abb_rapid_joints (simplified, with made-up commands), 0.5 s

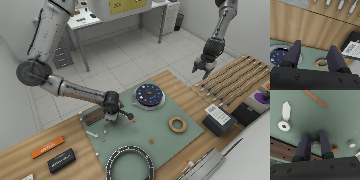R joints 24 49 -69 101 43 -68 9, 351 -273 29, 0 0 -100, 70 -71 0, 23. L joints 73 49 -105 107 70 -68 -22, 451 248 191, 0 1 -100, 100 9 0, 60. Torso joints 568. Base. Camera 736 -409 756, -52 37 -77, 56 83 2
T_ROB_R: MoveAbsJ [24.2,48.7,-69.1,100.8,42.6,-68.2,9.0], v10, fine, tool0;
T_ROB_R: g_MoveTo 23.5;
T_ROB_L: MoveAbsJ [72.7,49.4,-104.7,107.2,69.6,-67.8,-21.6], v10, fine, tool0;
T_ROB_L: g_MoveTo 60.0;
Set_torso [568.1];
Set_base [0.0,0.0,0.0];

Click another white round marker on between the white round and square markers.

T_ROB_R: MoveAbsJ [24.1,48.7,-69.1,100.9,42.3,-68.1,9.1], v10, fine, tool0;
T_ROB_R: g_MoveTo 0.5;
